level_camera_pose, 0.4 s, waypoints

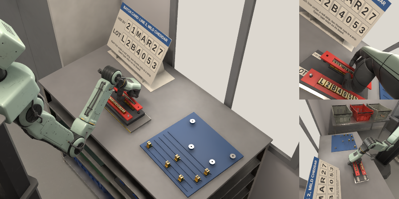R -114 1401 1311, -11 99 -3, 77 11 63, 16, tips 23 32 129, 24 79 131, 8 54 76, -13 51 67. Camera 2249, 0 73 68, 100 0 0
R472850578489599497577511563016t500500500i500500500m500500500r500500500

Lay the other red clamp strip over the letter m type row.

R472853578489599497577511563001t500504498i501494498m500499500r500499500
